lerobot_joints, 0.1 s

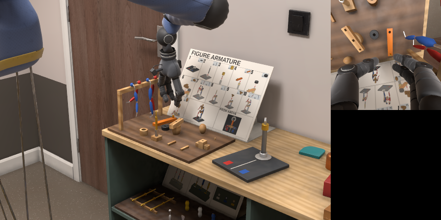R joints 66 26 -85 79 -74 -27 72, 845 -107 117, 14 0 -99, 40 92 6, 37, tips 0 -30 177, 15 29 178, -15 29 179. Torso joints 921. Base. Camera -769 -1290 825, 75 56 -35, 60 -80 -1
{"j1.pos": 65.7, "j2.pos": 26.2, "j3.pos": -85.1, "j4.pos": 79.4, "j5.pos": -73.5, "j6.pos": -26.6, "j7.pos": 71.6, "grip.pos": 24, "thumb_x.pos": 0.0, "thumb_y.pos": -30.1, "thumb_z.pos": 176.8, "index_x.pos": 15.2, "index_y.pos": 28.8, "index_z.pos": 178.1, "middle_x.pos": -15.2, "middle_y.pos": 28.9, "middle_z.pos": 178.5, "t1.pos": 921.1, "forward.pos": 0.0, "left.pos": 0.0, "turn_left.pos": 0.0}

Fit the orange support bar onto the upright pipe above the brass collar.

{"j1.pos": 66.6, "j2.pos": 21.0, "j3.pos": -87.8, "j4.pos": 69.6, "j5.pos": -74.6, "j6.pos": -20.0, "j7.pos": 63.1, "grip.pos": 24, "thumb_x.pos": 0.0, "thumb_y.pos": -30.1, "thumb_z.pos": 176.8, "index_x.pos": 15.2, "index_y.pos": 28.7, "index_z.pos": 178.1, "middle_x.pos": -15.2, "middle_y.pos": 28.9, "middle_z.pos": 178.5, "t1.pos": 920.4, "forward.pos": 0.0, "left.pos": 0.0, "turn_left.pos": 0.0}
